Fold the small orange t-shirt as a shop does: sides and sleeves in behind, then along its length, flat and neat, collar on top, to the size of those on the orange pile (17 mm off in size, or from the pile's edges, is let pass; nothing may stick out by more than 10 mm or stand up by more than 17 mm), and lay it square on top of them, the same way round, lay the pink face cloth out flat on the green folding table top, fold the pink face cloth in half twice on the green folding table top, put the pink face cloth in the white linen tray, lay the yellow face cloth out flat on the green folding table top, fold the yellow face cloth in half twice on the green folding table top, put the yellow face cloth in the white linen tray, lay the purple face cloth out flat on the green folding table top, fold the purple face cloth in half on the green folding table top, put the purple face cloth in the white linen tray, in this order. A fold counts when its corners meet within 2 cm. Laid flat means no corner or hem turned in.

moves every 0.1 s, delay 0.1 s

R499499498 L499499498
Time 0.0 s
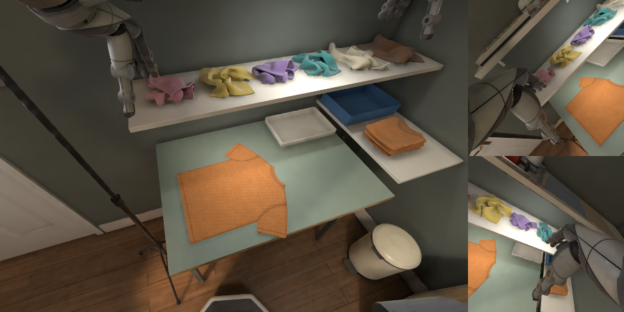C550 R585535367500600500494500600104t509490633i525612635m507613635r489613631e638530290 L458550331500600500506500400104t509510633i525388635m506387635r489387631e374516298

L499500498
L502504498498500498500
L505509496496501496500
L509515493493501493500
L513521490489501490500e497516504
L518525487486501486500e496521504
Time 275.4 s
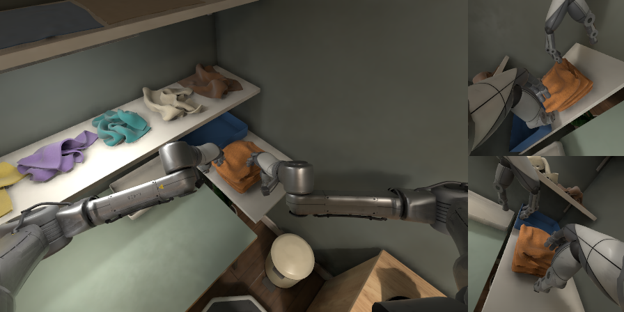C550 R520655358486598516458479588084t510501634i524601636m506601636r489601632e620599296 L479651364492597524428512431032t515474634i524425636m507425635r489424631e390614288

R497502511496494500500
R497502511497495500500e495486515
R498502509498496500500
R498503509499497500500
R497505509499499500500
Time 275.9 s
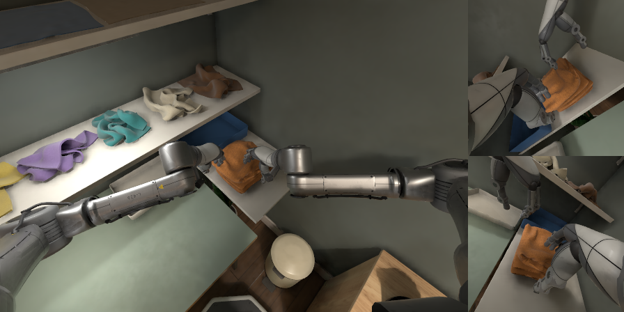C550 R518656364486599507448486584086t510500634i524602636m506601635r489602632e618591304 L479651364493597524428512431032t515474634i524425636m507425635r489424631e390614288

R496510509
R496515508500500500500
R497519506
R498520503
R499518500
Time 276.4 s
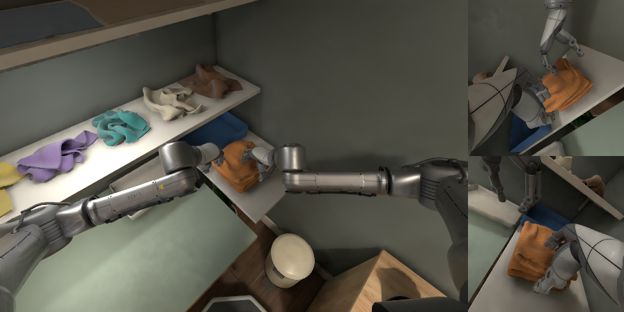C550 R517664369486599505446488584086t510500634i524602636m506601635r489602632e614594306 L479651364493597524428512431032t515474634i524425636m507425635r489424631e390613288

R500515499
R501512498
R501509498
R500504498
Rr500501500
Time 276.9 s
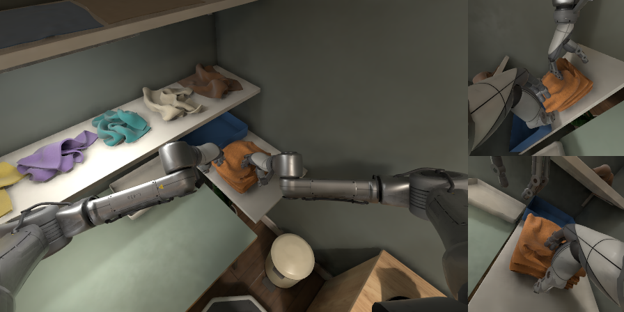C550 R517672369486599506447488584086t510500634i524602636m506602635r489602632e612600304 L479651364493597524428512431032t515474634i524425636m507425635r489424631e390614288

hold
hold
R501500498
R502501497m500501500
R503502496
R503502495
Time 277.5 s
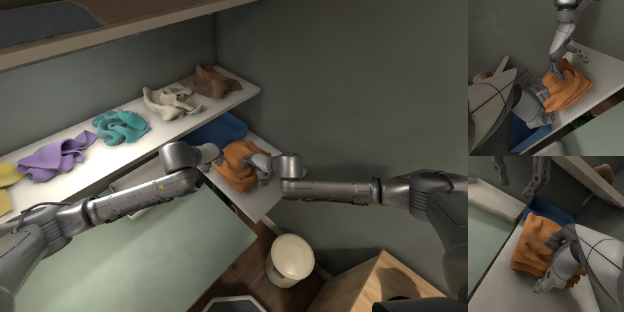C550 R517672369486599506447487584086t510500634i524602636m506602635r489603632e612600303 L479651364493597524428512431032t515474634i524425636m507425635r489424631e390614288

R504501494m500499500
R504500494
R504499495
R505499494
R505500494m500498500
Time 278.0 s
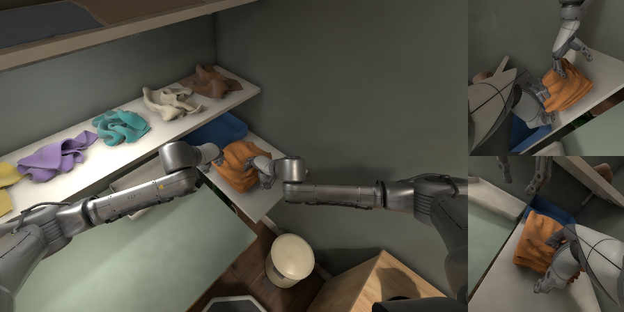C550 R519673367486599506447487584086t510500634i525602636m506603635r489603632e614601301 L479651364493597524428512431032t515474634i524425636m507425635r489424631e390614288

R504500494
R503500495
R502500496m500498500r500499500
Rt500500499i500499499
hold
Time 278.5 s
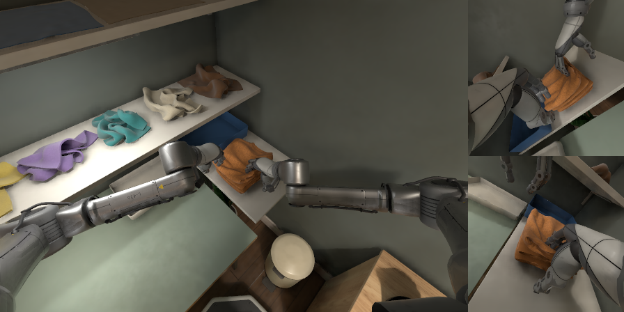C550 R521673364486599506447487584086t510500634i525602636m507603635r489603632e616601299 L479651364493597524428512431032t515474634i524425636m507425635r489424631e390614288

Rm500497500
Rr500499499
R501499499
R501498499e499495505
R500494499
R499488499r500501501
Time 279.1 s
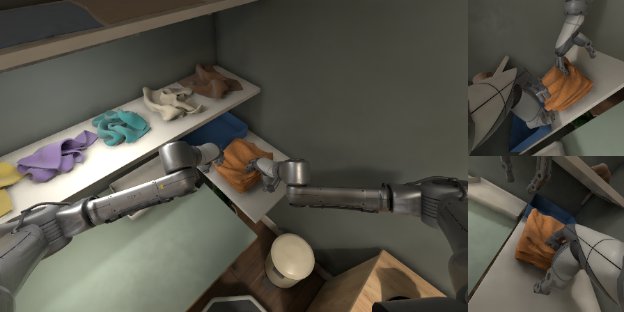C550 R522673364486599506447487584085t510500633i525602635m507602635r489602631e616600299 L479651364493597524428512431032t515474634i524425636m507425635r489424631e390614288

R499482499m500499500
R501479499m500501500
R506479499m500502500
R511479499
R514480500
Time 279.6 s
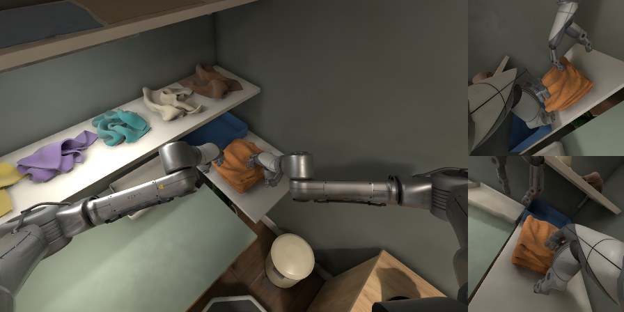C550 R522665364486599506447487584085t510500633i525601635m507601635r489603632e619594301 L479651364493597524428512431032t515474634i524425636m507425635r489424631e390614288

R515482500
R515484501
R516485501
R518486501
R517487502
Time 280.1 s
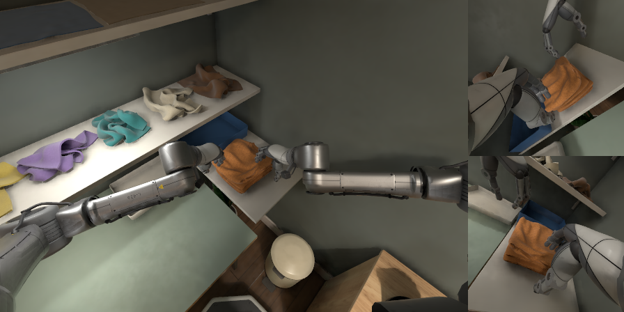C550 R531655365486599506447487584085t510500633i525601635m507602635r489603632e626584299 L479651364493597524428512431032t515474634i524425636m507425635r489424631e390614288

R513490501e507484500
R509494500
R504498500
hold
R499499499
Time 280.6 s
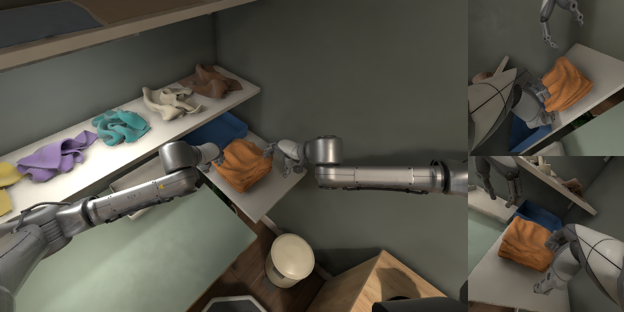C550 R538651366486599506447487584085t510500633i525601635m507602635r489603632e630578297 L479651364493597524428512431032t515474634i524425636m507425635r489424631e390613288

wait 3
R499499498
hold
hold
Rt500502500i500497500
R497499498502503500500t501505500i500494500m500496500r500497500 Lt500501500i500499500m500498500r500499500
R495499497504506500500t501508500i500491500m500493500r500493500 L499500500
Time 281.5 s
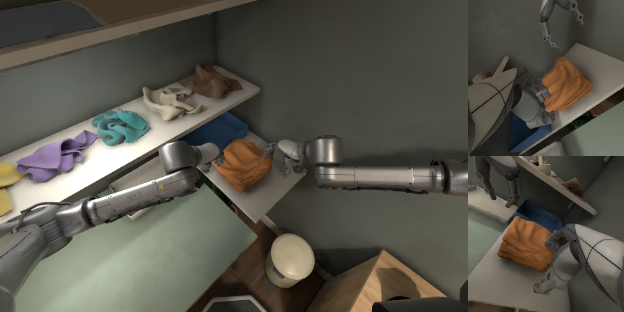C550 R538651366486599506447487584085t510500633i524601635m507602635r489603632e630578297 L479651364493597524428512431032t515474634i524425636m507425635r489424631e390613288

R494500495506509501500t502510500i500490500m500490500r500491500 L499501502501501500500
R492501494507511502500t502511500i500489500m500489500r500490500 L499502503t500501500r500499500
R491502495507511502500t502511501i500494501m500489500r500490500 L500502502501501499500
R491502495508512501500t501504501i500495501m500495500r500495500 L500502502501501499500
R490502495508512501500t500503500m500496500r500495500 L499502503501501499500
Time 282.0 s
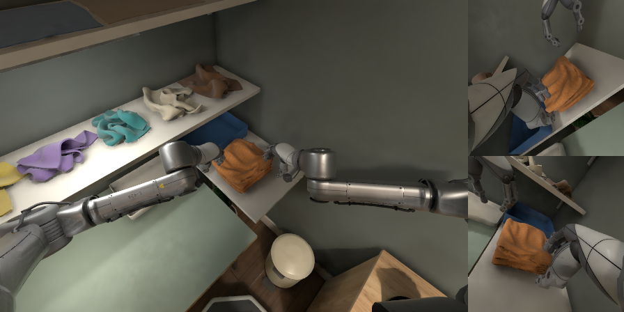C550 R534651365485597518462478590055t513515634i524586635m507587635r489590632e628591292 L479652366493597525427513432035t514475634i524424636m507423635r488423631e390614288

R490502495508512502500t500500499i500499500m500499500r500496500 L499502504501501499500
R490503495508512501500t500506499i500497499m500497499 L499502504502501500500
R489503495507512501500t500501500i500499500m500499500e480528494 L500503503502501500500
R488503495507511501500t500503500i500497500m500499500e479526496 L500503503501501499500
R489503495508511501500t500498500i500501500e477527495 L499503503501501499500
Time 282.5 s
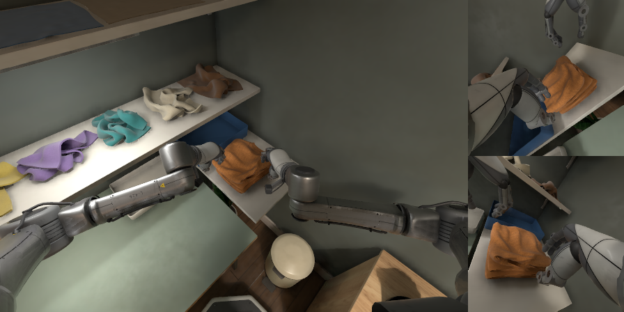C550 R529653363489593534484464592046t514520634i524582635m507583635r489584632e620608286 L479654368494596528426515434035t514475634i524424636m507423635r488423631e391614288

R489503495508511501500t500499500 L499502504501501499500
R488503496507511501500 L499503504
R488503495507511501500 L500503504501500499500
R488503495507512501500 L500503504502500499500
R488503495507512501500 L500502504
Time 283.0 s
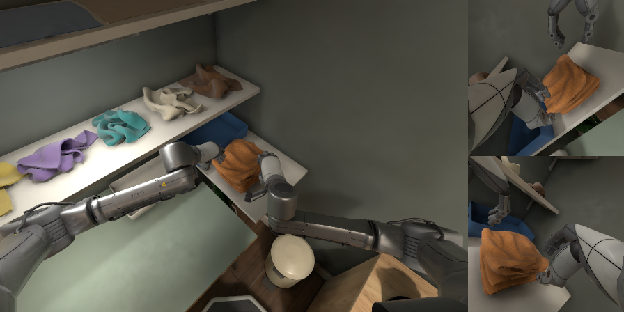C550 R524654362495587549504452587048t513519634i524583635m507583635r489584632e607622282 L479656371496596529426517435035t514475634i524424636m507423635r488423631e391614288

R488503495508511501500 L500502504501501500500
R487504495508511501500e470516498 L500502504501501500500
R487505495507512501500e468515498 L500503504502500500500
R487504495507512501500e466514497 L500503504
R486504495507513501500e465513497 L501503504501500499500
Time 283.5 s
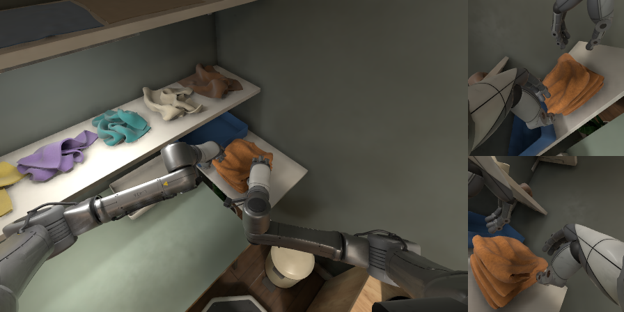C550 R518656361504580559522441578048t513519634i524583635m507583635r489584632e591633279 L479657374497595531425518436035t514475634i524424636m507423635r488423631e392615288

R486505495507513501500 L501504505501500499500
R486506496507512501500 L500505505
R486506497506512501500 L500505506502501499500
R485506498506512502500 L500506506
R482508500506512501500 L500508507502501498500
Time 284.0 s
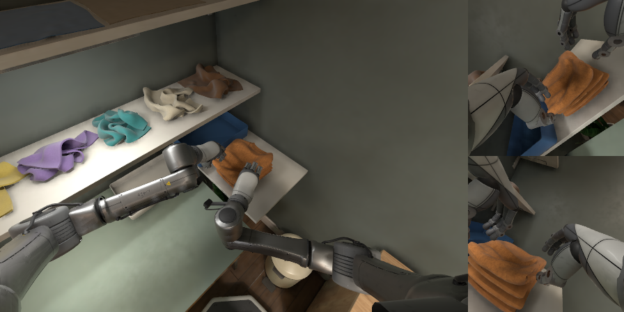C550 R511659359519572567542432560048t513519634i524583635m507583635r489584632e572639277 L479661378498594533425521437035t514475634i524424636m507423635r488423631e394616289

R481510503505512500500 L500510508502501497500
R480512505504512500500 L500515508501502497500
R482515505503510500500 L501518507501502497500
R490514503501506500500 L501518506501501498500
R498513500 L501517503
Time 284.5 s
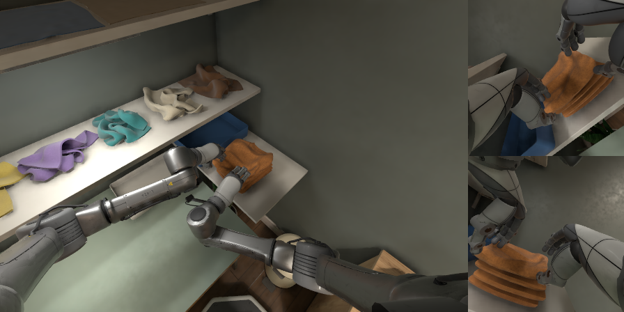C550 R501666361534565568554427543048t513519634i524583635m507583635r489584632e548639278 L480668382504594535425526440035t514475634i524424636m507423635r488423631e397618288

R503511499 L502514500
R504509500 L502510499
L501505499
Li501499500
hold
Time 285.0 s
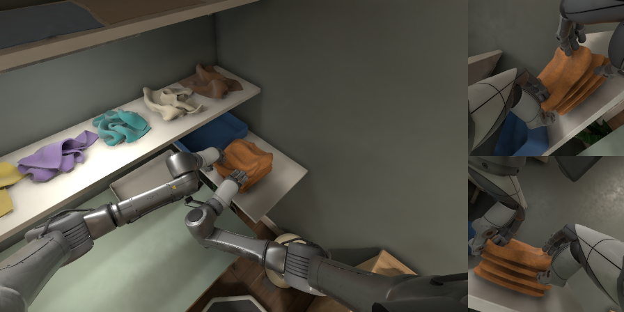C550 R501671362535565567555428542048t513519634i524583635m507583635r489584632e544639277 L480674384505593536425527440035t514475634i524424635m507423635r488423631e400621288

hold
Lm500501500
Li501499501
R502500499
R503500500
hold
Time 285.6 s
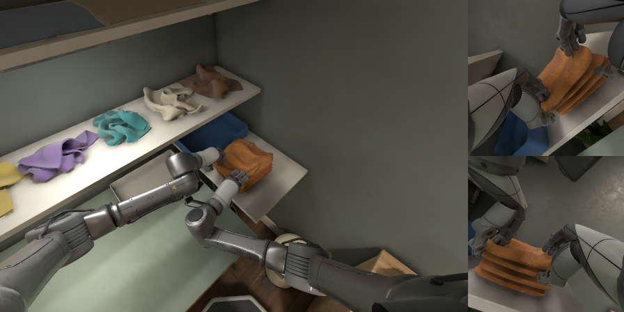C550 R501672362535565567555428542048t513519634i524583635m507583635r489584632e544639277 L480674384505593536425527440035t514475634i524424635m507424635r488423631e400621287

Li502499500
Lm499500499
hold
R502500500t500503500i500497500m500497500r500496500 L502502500t501497500i500503500m500504500r500504500
R504500501t501504500i500495500m500495500r500495500 L503501501t501495500i500504500r500505500
R505501503r500495500 L503500501i500504500r500505500
R505502503t500503500i500496500m500495500r500494500e503498506 L503499501t501496500i500504500m500505500r500505500
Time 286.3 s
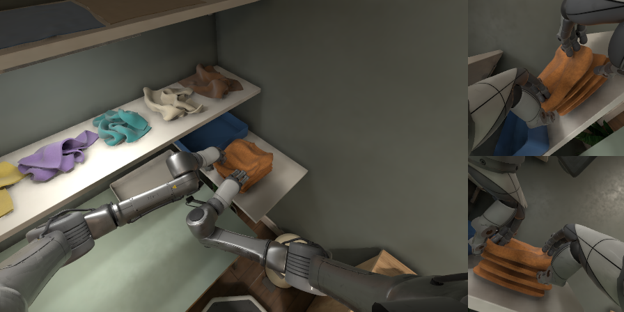C550 R502672363535565567555428542043t514521634i524580635m507580635r489581632e545639278 L480674385505593536425527440030t515472634i525426635m506426635r489426631e401621288

R505502503t500503500i500496500m500495500r500494500 L503499501t501497500m500505500r500505500
R505501503i500496500r500494500 L504498501t501497500i500503500m500505500r500505500
R504500502t500503500i500496500m500496500r500494500 L503498501t501497500i500503500m500505500r500505500
Rt501503500i500496500m500496500r500494500 Lt501497500m500505500r500505500
Rt501504500i500496500m500495500r500494500 Lt501496500i500503500m500505500r500505500
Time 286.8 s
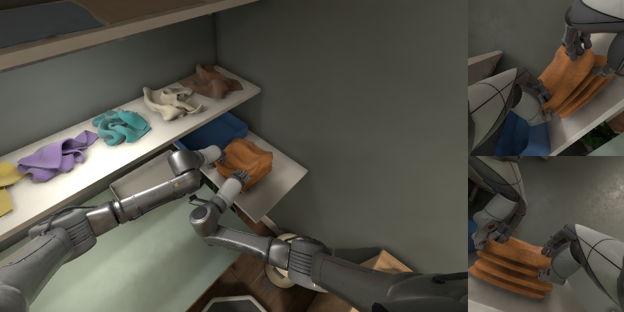C550 R504673364535566567555428542033t514524634i524574635m507573635r489572632e547639279 L481673385505593536425527440019t516467634i525431635m506433635r489434631e401620289

Rt501504500i500496500m500495500r500494500 Li500503501m500505500r500505500
Rt501504500i500496500m500495500r500494500 Lt501496500i500503500m500506499r500505500
Rt501505500i500496500m500495500r500494500 Lt501496500i500505500m500506499r500505500
Rt501505500i500495500m500495500r500494500 Lt501495500i500506500m500506500r500505500
Rt501505500i500495500m500495500r500494499 Lt501494500m500506500r500506500
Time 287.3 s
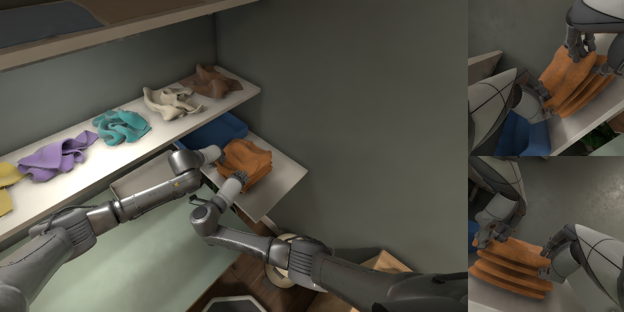C550 R504673364535566567555428542023t515528634i524567635m507566635r489562632e547639279 L481673386505593536425527440010t516464635i525435635m507440636r489442632e401620289

Rt501506500i500495500m500495500r500494499 Lt501493500i500507500m500507499r500505500
Rt501506500i500495500m500494500r500494500 Lt501496499i500504499m500504498
Rt501507500i500495500m500494500 Lt501489497i499508497m500507497
Rt501508500i500495500m500493499r500497500 Lt502482494i498511496m499509496
Rt501509500i500494500m500492499 Lt502479493i498512496m499509496
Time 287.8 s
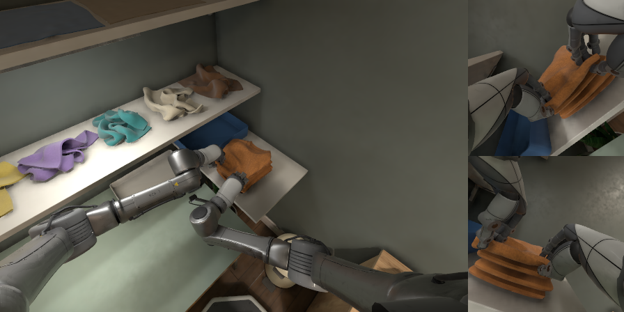C550 R504673364535566567555428542012t515532635i525561636m507560636r489554632e547639279 L481673386505593536425527440007t516464636i525438637m507442637r489448632e401620289

Rt502510499i500493499m500492498 Lt502480494
Rt501508498m499496498 Lt502480494
Rt502515497i499493498m499493497 L501501499t502481494
R501496500501499500500t503520494i498490496m499491496 L501498499t502481494
R501492499t503523494i497489496 L502493499501500501500t502481494
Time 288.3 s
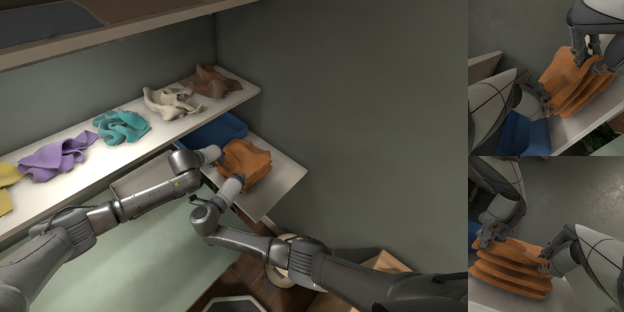C550 R504673364535565567555428542007t516534636i526557636m507558637r489552631e547639279 L481673386505593536425527440004t516462635i525440636m507442637r489448632e401620289

R502489499501499501500t503523493i497489496m499490496 L503488500501499501500t502481494
R502485498t503523493m499490495 L504484501501498501500t502481494
R502483498501499501500t503523493 L505482501t502481494
R503484499t503523493 L505482501t502481494
R505484501t503523493 L506482502t502481494
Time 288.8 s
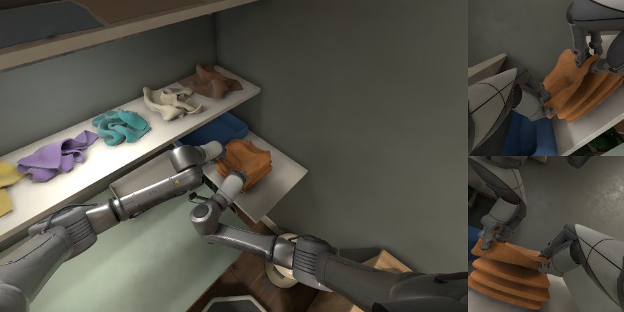C550 R504666364532565569555428542005t516536636i526557637m507557638r489552631e550639279 L483667386503593537425527439004t516462635i525441636m507442637r489448632e401619290

R506484502500500501500t503523493i497488496 L506483503500499500500t502481494
R507483503t503523493 L506484503t502481494
R508484503500500501500t503523493 L507484502t502481494
R506488503t503524493 L506488501t502481494
R504492501t503524493 L504492500t502481494
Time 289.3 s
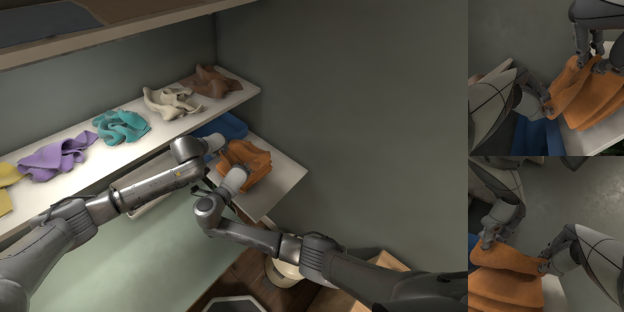C550 R507658366531566569556429543005t516535636i526555636m507556638r489552631e555639281 L485658388503593537426527438004t516462635i525441636m507442637r489448632e402616294

R503495500t503524493 L502495500t502481494
Rt503525493i496489496 Lt502481494
Rt503525493 Lt502481494
Rt503525493i497489496 Lt502481494
Rt503524492 Lt502481494
Rt503525492 Lt502481494
R500499499t503525492 Lt502481494
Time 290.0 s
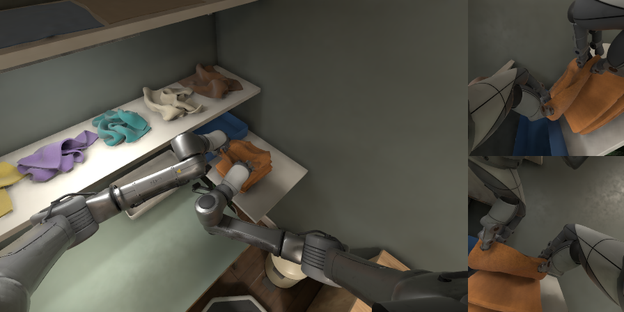C550 R508656366531566569556429543005t516535636i526556636m508557638r489552631e556638281 L486656388503593537426527438004t516462635i525441636m507442637r489448632e402615295

Rt503524492 Lt502481494
R500499498t503524492 L501499499t502481494
Rt503524492 Lt502481494
Rt503525492 Lt502481494
Rt503525492 Lt502481494
R501497500t503525492 L502497499t502481494
R504492502t503525492 L505491502t502481494
R507486505t503525492 L508485506500499500500t502481494
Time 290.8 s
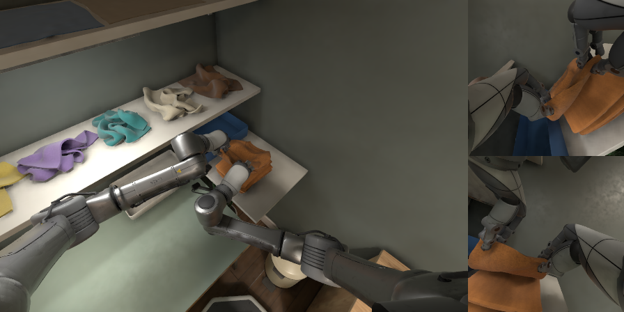C550 R508656366531566569556429543005t516535636i526555636m508557638r489552631e556638281 L486656388503593537426527438004t516462635i525441636m507442637r489448632e402615295

R510480507500500501500t503525492e510494511 L511479508t502481494e507487516
R512475508499500501500t503525492 L513475509t502481494
R511473508t503525492 L512473508499499501500t502481494
R510472507498500500500t503525492 L510473506498499501500t502481494
R510472505498499500500t503525492 L507472503498499501500t502481494
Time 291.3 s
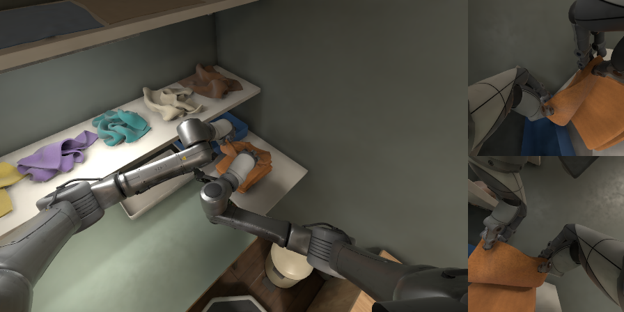C550 R513645370530567568557430544005t516535636i526555636m508557638r489552631e560636286 L492645393502593536427526437004t516462635i525441636m507442637r489448632e405609302

R510472504498499500500t503525492 L505471501498498500500t502481494
R511469503497498501500t503525493 L505469498497496500500t502481494
R512467502495496501500t503525493e510496505 L506467496496495500500t502480494
R513467500494493500500t503525492e506502497 L508467494495494500500t502480494
R513470498494492500500t503525492e503505492 L508470493495493500500t502480494
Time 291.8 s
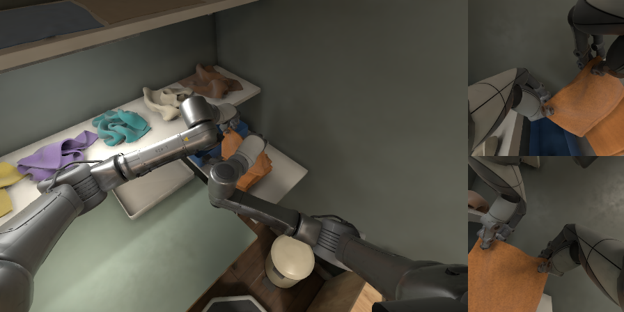C550 R518631373527571565556434549005t516535637i526555636m507556637r489552631e566634289 L495631394500595532430523433004t516462635i525442636m507442637r489448632e408601309

R511479496494492500500t503525492e507503494 L508478492495492500500t502480494
R508487494495492499500t503525492 L506487491495492500500t502480494m499510496
R505492493495492499500t503525492 L502493489495492500500t502480493
R502496491495492499500t503525492 L498496486495492500500t502480493i498510496
R499497489495491499500t503525492 L495497482495492500500t502480493
